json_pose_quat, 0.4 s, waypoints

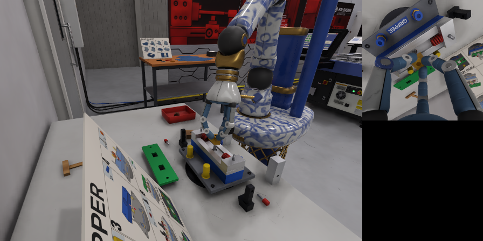R 513 134 126, 26 15 -95, 93 23 29, 13, tips 0 -20 146, 5 3 145, -15 9 146. Base. Camera 899 411 394, -60 -67 -44, -75 66 2
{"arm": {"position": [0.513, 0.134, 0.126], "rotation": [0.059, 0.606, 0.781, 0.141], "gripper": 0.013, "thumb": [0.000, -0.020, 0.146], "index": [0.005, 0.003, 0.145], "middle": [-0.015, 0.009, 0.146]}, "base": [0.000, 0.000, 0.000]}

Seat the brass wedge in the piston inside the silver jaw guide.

{"arm": {"position": [0.512, 0.135, 0.123], "rotation": [0.045, 0.614, 0.771, 0.165], "gripper": 0.000, "thumb": [0.000, -0.015, 0.144], "index": [0.001, 0.001, 0.143], "middle": [-0.008, 0.003, 0.142]}}
